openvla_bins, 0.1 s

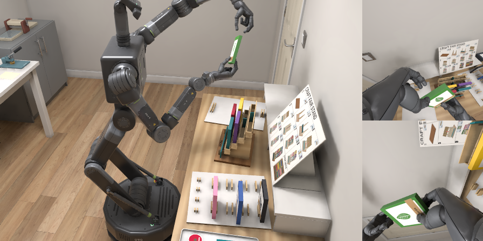R 257 -308 1706, 43 -87 24, 89 45 3, 11, tips 14 35 124, 23 60 125, 6 61 125, -10 43 56, -22 42 51. L 304 -460 1686, -26 96 10, -97 -26 -5, 28, tips 15 -25 124, 24 -68 126, 6 -68 125, -10 -40 66, -21 -39 60. Base. Camera 1128, -1 -82 -57

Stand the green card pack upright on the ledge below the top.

128 128 128 128 128 128 0 128 128 128 128 128 128 128 128 128 128 128 128 128 128 128 126 133 128 130 128 128 74 128 128 128 128 128 128 128 128 128 128 128 128 128 128 128 128 128 128
